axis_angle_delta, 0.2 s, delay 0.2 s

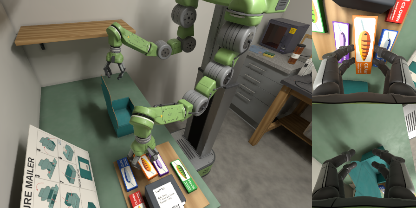R 522 -213 1026, 14 0 -99, -86 50 -12, 40, tips 18 -28 147, 18 28 147, -18 28 146, -18 -28 146. L 561 322 904, 0 0 -100, 99 11 0, 40, tips 19 28 146, 18 -28 146, -18 -28 146, -18 28 146. Base. Camera 715 693 1550, -37 -68 -64, -89 44 4

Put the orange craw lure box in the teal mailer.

right position: 0.0 0.0 0.0; gripper: 4.0; index: 0.0 0.0 -0.1; middle: 0.0 0.0 0.0; ring: 0.0 0.0 0.0
left position: -2.3 -7.8 3.9; rotation: -0.01 0.08 -1.00 4.6; gripper: 2.6; thumb: 0.0 -1.0 -0.3; index: 0.0 1.4 -0.4; middle: 0.0 1.4 -0.3; ring: 0.0 -1.4 -0.4
base: 0.0 0.0 0.0
